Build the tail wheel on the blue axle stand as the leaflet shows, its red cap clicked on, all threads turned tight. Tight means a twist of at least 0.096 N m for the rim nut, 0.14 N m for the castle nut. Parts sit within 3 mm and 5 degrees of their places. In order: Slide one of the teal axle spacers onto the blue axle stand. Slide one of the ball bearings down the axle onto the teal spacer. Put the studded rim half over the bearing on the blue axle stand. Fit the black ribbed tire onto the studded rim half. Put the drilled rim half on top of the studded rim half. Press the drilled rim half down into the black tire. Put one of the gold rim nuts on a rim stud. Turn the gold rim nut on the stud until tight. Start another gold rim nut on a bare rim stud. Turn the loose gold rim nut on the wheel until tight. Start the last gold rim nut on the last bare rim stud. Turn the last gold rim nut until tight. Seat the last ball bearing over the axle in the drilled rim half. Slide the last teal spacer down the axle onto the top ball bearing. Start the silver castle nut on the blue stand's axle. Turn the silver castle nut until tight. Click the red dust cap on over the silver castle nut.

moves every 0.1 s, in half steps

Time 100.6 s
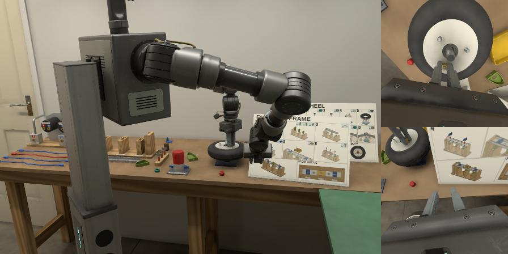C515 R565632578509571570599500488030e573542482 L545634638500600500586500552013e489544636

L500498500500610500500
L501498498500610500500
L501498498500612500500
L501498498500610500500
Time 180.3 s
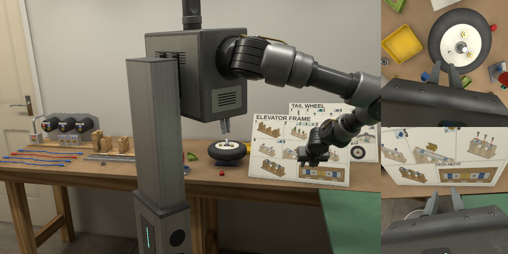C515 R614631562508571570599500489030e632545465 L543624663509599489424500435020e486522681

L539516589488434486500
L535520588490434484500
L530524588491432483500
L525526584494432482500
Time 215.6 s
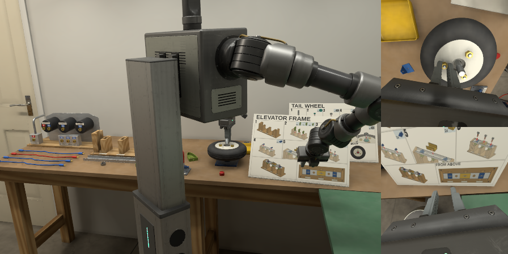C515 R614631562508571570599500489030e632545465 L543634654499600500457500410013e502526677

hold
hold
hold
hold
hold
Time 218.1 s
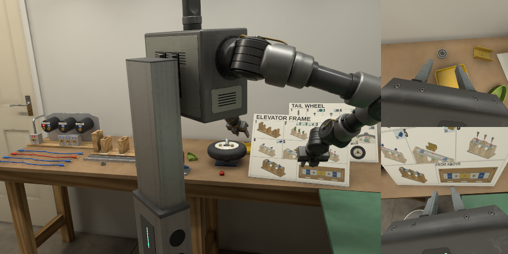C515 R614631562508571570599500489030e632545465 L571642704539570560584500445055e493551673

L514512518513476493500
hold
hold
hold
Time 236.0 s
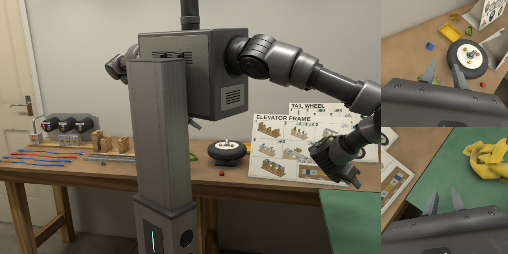C515 R639631518563571531544500410030e630550451 L502614661568566533544500410039e406532659

R500500500 L498500499 B500500574
B500500571
B500500567
B500500557
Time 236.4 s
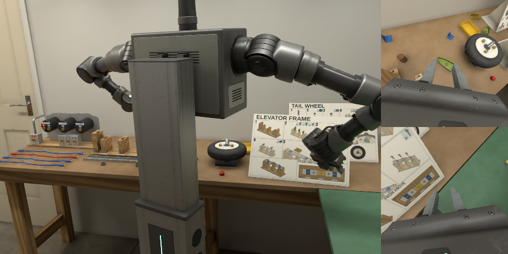C515 R637631549555571544562500422030e642550482 L473614660559566547562500422039e379532638

B500500546
R501500498 L503500500 B500500532
R502500497 B500500517
R502500494 L504498501
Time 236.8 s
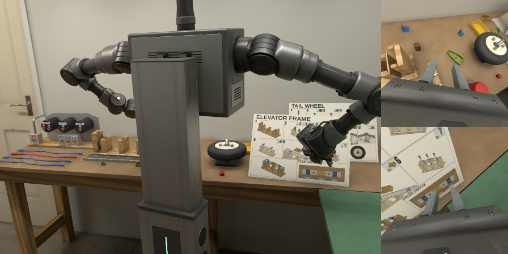C515 R634631564551571549570500428030e646550497 L459614657554566553570500428039e368532626

L504498501
hold
hold
R499500502
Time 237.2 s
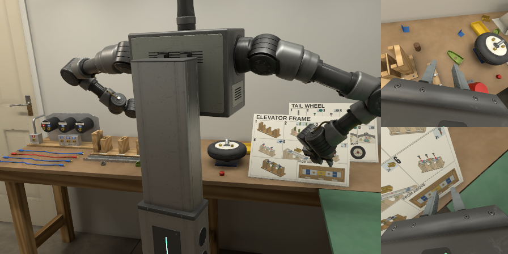C515 R634631563550571549570500428030e646550497 L460614658554566553570500428039e368532626

hold
hold
hold
L491500480500510500500
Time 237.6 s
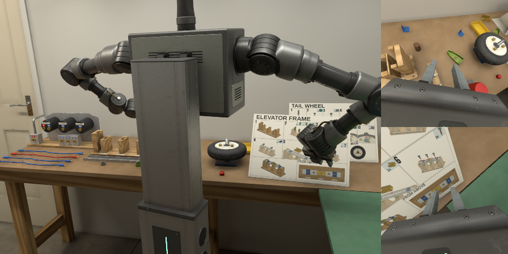C515 R634631563551571549570500428030e646550497 L460614657554566552569500428039e368532626

L478506457500520500506
L465532431500528500500
L459560419500532500500
L455580411500534500500
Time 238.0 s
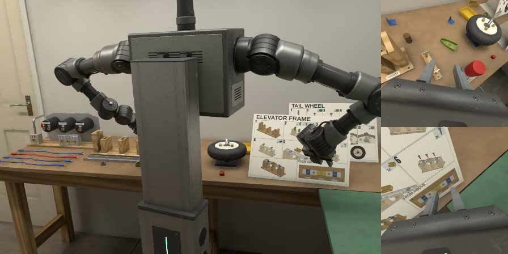C515 R634631563551571549570500428030e646550497 L452622643563566540553500415045e364531621

L455588411500534500500
L459588417500532500500e505540491
L462582422500530500500e507546491
L468566437500526500500
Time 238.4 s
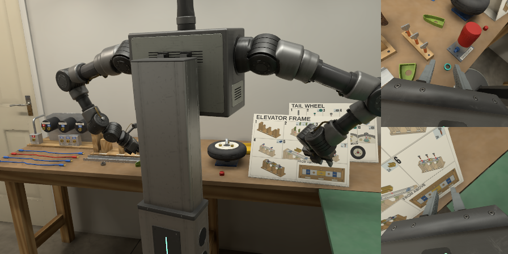C515 R634631563550571549570500428030e646550497 L444640626571566525533500406045e365539619

L476546456500520500500
L489526479
L496510492
hold
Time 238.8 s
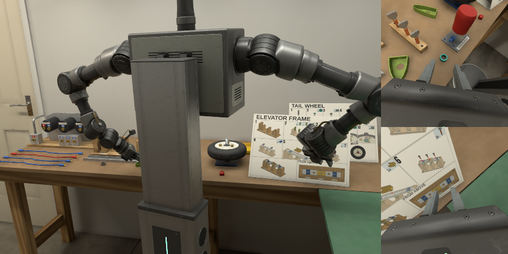C515 R634631563551571549570500428030e646550497 L442644622573566521527500404045e366542619

hold
hold
L522516507
L543532513
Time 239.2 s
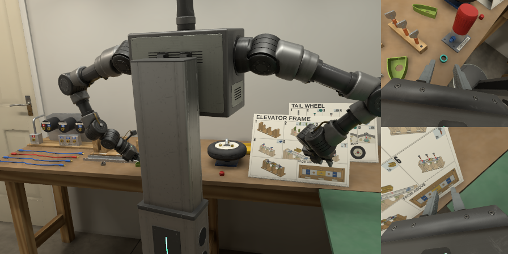C515 R634631563551571549570500428030e646550497 L445646623573566521527500404045e367543619

L553540517
L548540517
L536536513500500500500
L525530507
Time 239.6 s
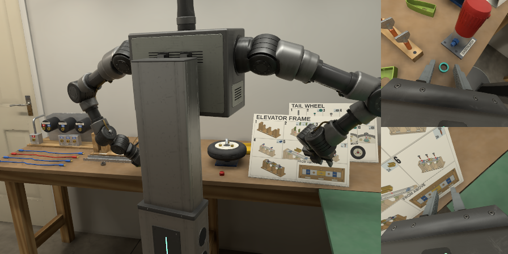C515 R634631563550571549570500428030e646550497 L453654626573566520527500404045e374553623

L513518503
L504506501500500500460
L500500500500500500460
L500500500500500500460
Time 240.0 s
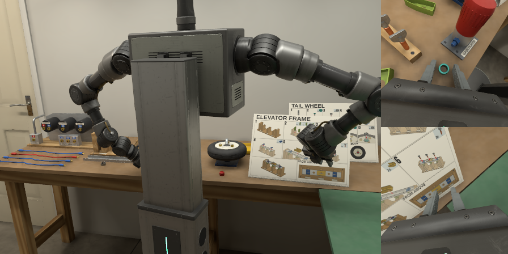C515 R634631563551571549570500428030e646550497 L454656626573566521527500404034e376555623

L500500500500500500460
hold
hold
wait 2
L500476500
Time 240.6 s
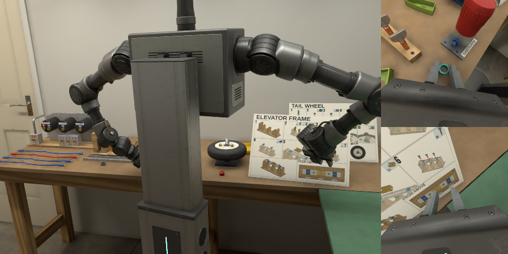C515 R634631563551571549570500428030e646550497 L454655626573566520527500404024e376555623

L502450501
L509422507
L520404513
L535394523
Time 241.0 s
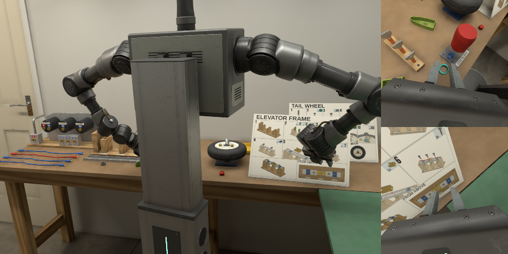C515 R634631563551571549570500428030e646550497 L457639628572566521527500404024e370545623

L551396532
L569406539e503458522
L582420542e521480535
L596434546e542496551
